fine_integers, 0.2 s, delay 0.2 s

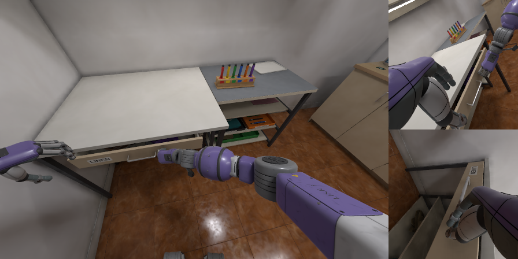R 518 146 721, 71 14 -69, -20 98 0, 3, tips 15 38 125, 21 56 126, 4 56 125, -12 56 121. L 324 401 973, 20 -14 -97, -80 55 -25, 59, tips 15 -10 124, 21 -84 125, 4 -84 125, -12 -84 122. Base. Head 0 49. Camera 155 -1 1332, 66 0 -75, 0 -100 0
51753,14552,72140,-2344,23175,984,328,1460,3769,12464,2086,5578,12561,418,5614,12544,-1212,5564,12125,32437,40134,97280,-14034,26628,-3357,5935,1497,-957,12426,2071,-8390,12548,414,-8394,12542,-1249,-8443,12197,0,0,0,15,8503

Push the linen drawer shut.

54672,14932,72183,-2349,23181,975,327,1467,3748,12470,2085,5596,12566,420,5607,12546,-1608,6880,12628,32601,40183,97203,-14043,26642,-3362,5945,1509,-964,12422,2067,-8409,12549,418,-8411,12545,-1246,-8462,12199,-6,1,1,24,8503
